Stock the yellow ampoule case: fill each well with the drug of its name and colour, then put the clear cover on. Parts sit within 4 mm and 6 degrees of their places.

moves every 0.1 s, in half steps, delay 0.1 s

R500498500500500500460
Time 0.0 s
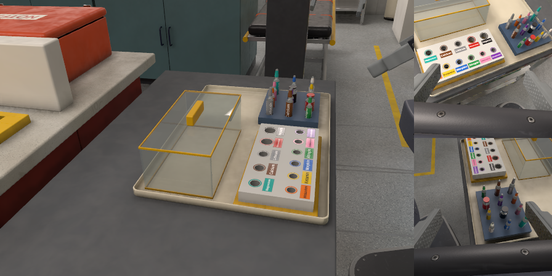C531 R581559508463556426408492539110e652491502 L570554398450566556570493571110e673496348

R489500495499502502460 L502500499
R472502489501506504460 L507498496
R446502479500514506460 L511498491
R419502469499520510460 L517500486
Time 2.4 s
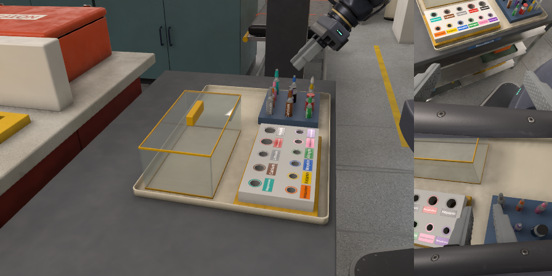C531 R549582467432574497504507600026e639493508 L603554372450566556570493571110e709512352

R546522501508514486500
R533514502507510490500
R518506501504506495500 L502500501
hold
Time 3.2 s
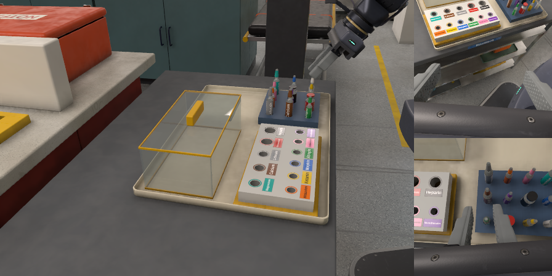C531 R559586467440579509515500599026e637494508 L603554371450566556570493571110e709512352

R497528503
R494554505
R494578505
R499586502
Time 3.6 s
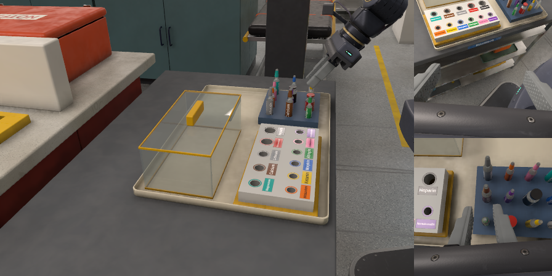C531 R558597468440580509515500599026e626495507 L603554371450566556570493571110e709512352

R500576500
R502558501500500500500
R502540501e448526501
R502522501
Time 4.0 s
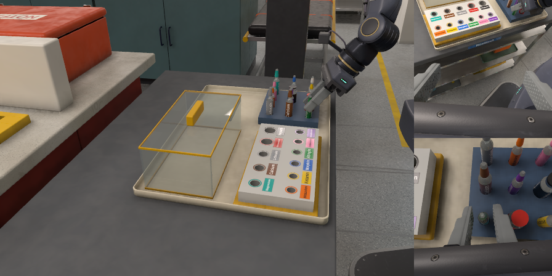C531 R558610468440580509515500599026e612500505 L603554371450566556570493571110e709512352

hold
hold
R500498500500500500485
hold
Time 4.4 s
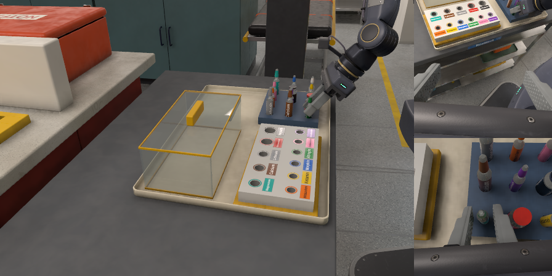C531 R558612468440580509515500599026e609502506 L603554371450566556570493571110e709512352

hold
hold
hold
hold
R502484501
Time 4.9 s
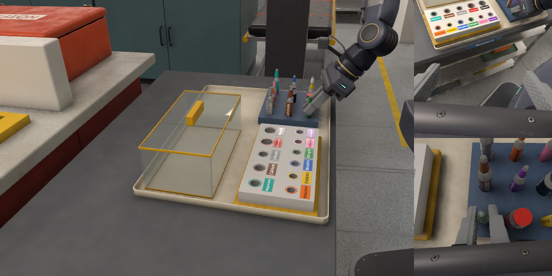C531 R558612468440580509515500599014e609502506 L603554371450566556570493571110e709512352

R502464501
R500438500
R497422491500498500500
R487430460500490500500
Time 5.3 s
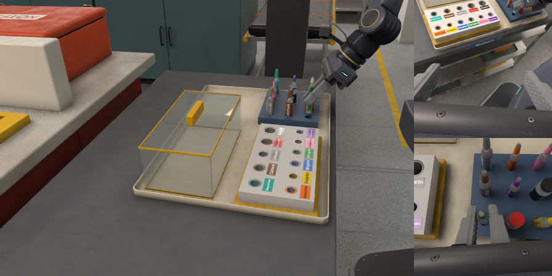C531 R557602468440580509515500599014e617498506 L603554371450566556570493571110e709512352

R476456428500484500500
R467480409500480500500
R465494402500478500500
R464502399500478500500
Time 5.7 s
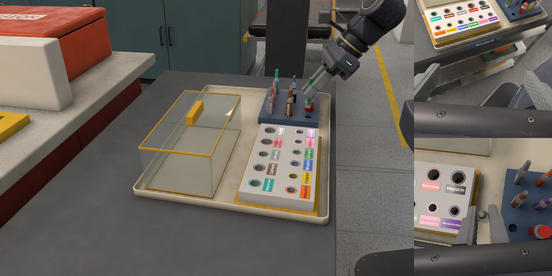C531 R552594452440580502503500600014e619497504 L603554371450566556570493571110e709512352

R465506402500480500500
R467508402499478502500
R469510409499480502500
R472516420498482499500
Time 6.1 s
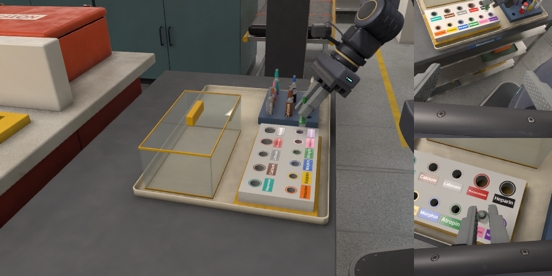C531 R544596430440580493487499599014e603502495 L603554371450566556570493571110e709512352

R479518439498486499500
R488520465499492502500
R496520486499496502500
R501512496
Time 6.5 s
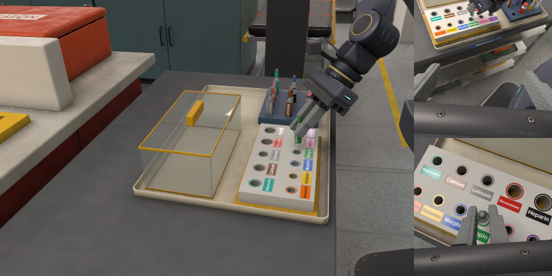C531 R540600419441580488479499598014e594507487 L603554371450566556570493571110e709512352

hold
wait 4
R501498502
R501496502
hold
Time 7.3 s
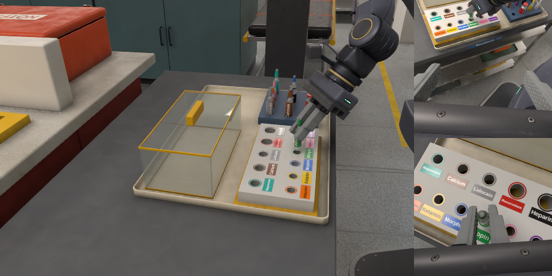C531 R540601419441580487479500598014e593508487 L603554371450566556570492571110e709512352

hold
hold
R502504501
R502508501
R501512502
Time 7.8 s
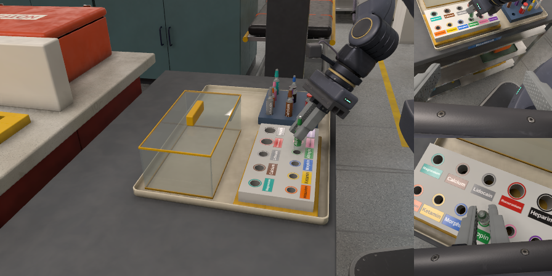C531 R540601419441580487479500598014e593508487 L603554371450566556570493571110e709512352

R501514502
R501520502e484514497
R502524501
R502524501
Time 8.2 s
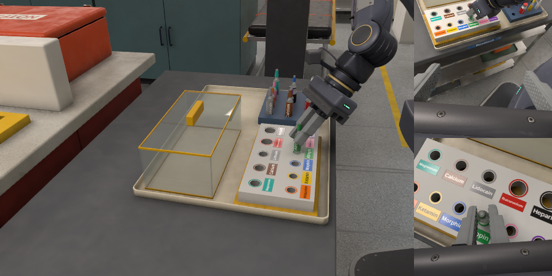C531 R540605419441580487479500598014e591509486 L603554371450566556570493571110e709512352

R502518501500500500512
R501510502
R501504502
hold
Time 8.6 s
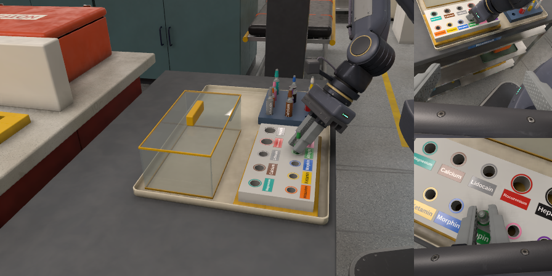C531 R540609419441580487479500598014e588512485 L603554371450566556570493571110e709512352

hold
hold
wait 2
R502484501
R502464501
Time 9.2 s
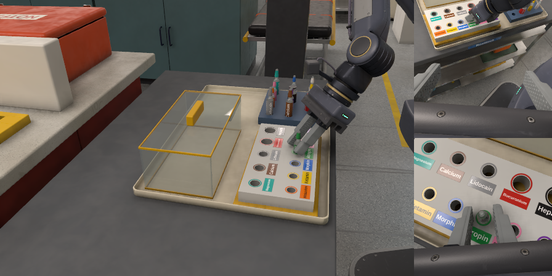C531 R540609419441580487479500598026e589511485 L603554371450566556570492571110e709512352

R500438500
R502420507500502500500
R513426533500508500500
R523444563500514500509
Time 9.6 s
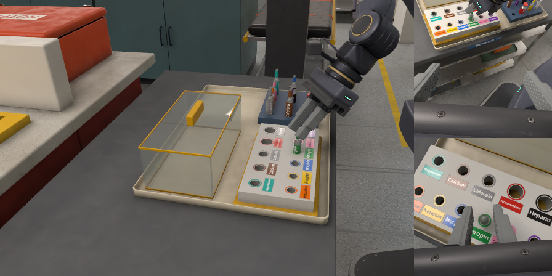C531 R540597419441580488479500598026e594507488 L603554371450566556570492571110e709512352

R530468586500520500500
R533488598500522500500
R534502602500524500500
R534506600500524500500
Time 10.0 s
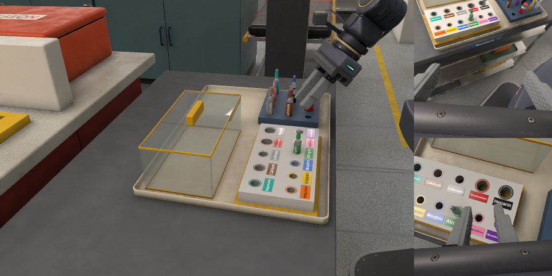C531 R546589436440580495492500600035e608499498 L603554371450566556570492571110e709512352

R536508603500524500500
R536508603500524500500
R534510600502524501500
R532510593502522501500
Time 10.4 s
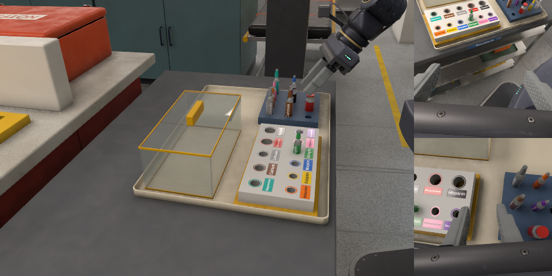C531 R553591457440580505510501600035e623496505 L603554371450566556570492571110e709512352

R529508578500518500500
R524506566501516498500
R517506547501512498500
R512504531500508500500
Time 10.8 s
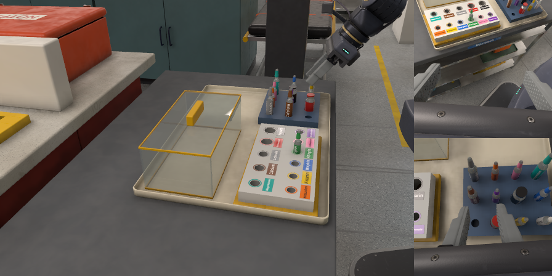C531 R559593475441579514524500597035e635494508 L603554371450566556570493571110e709512352

R504500514
R501500504
hold
hold
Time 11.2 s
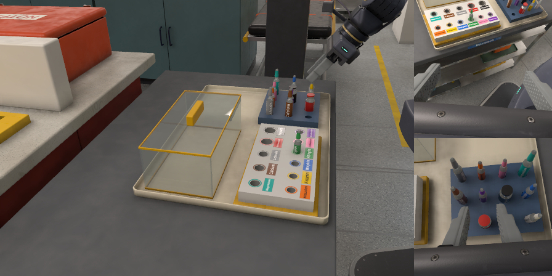C531 R561594479441579516527500596035e637494508 L603554371450566556570493571110e709512352

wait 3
R500500500
hold
hold
R500520500
R500544500
